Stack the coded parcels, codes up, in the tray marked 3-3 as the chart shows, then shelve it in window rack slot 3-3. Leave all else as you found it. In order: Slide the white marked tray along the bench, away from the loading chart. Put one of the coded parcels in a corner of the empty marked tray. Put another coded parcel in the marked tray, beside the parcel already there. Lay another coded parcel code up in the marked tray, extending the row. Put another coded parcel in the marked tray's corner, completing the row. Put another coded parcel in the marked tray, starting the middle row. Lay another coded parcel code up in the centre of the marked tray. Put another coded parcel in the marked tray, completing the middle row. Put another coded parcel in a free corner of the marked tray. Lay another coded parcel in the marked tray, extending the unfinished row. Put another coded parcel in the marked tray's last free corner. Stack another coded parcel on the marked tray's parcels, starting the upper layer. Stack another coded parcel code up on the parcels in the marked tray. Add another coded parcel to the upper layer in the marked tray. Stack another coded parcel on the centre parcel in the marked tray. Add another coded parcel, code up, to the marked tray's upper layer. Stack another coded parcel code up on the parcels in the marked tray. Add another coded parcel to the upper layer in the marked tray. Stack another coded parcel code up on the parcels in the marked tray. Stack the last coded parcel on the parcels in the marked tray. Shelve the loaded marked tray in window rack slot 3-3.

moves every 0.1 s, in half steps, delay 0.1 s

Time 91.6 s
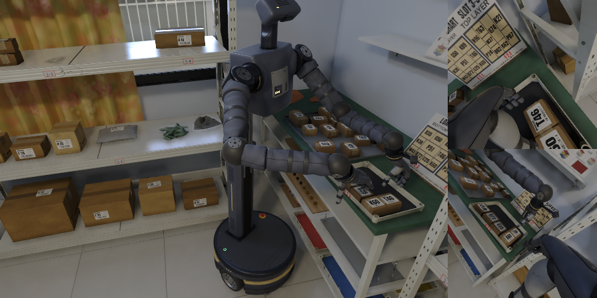C531 R605672451511599508583486554096t515488623i521606624m504606625r487607622l472604602e505626453 L672700496476597493407475475080t515500625i521406626m504406625r488406622l472405607e635650570

hold
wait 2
Le483510494
Le469516490
Le468514488
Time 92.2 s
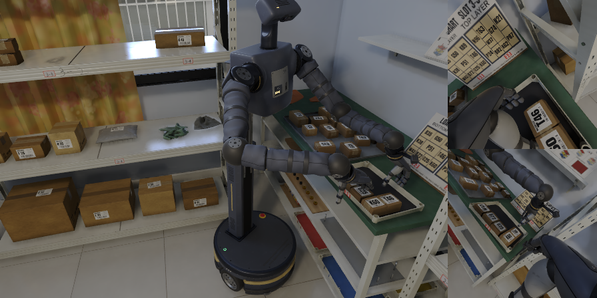C531 R605672451511599508583486554096t515488623i521606624m504606625r487607622l472604602e505626453 L672700496475597493407475475080t515500625i521406626m504406625r488406622l472405607e634651569

Le475510489
hold
hold
hold
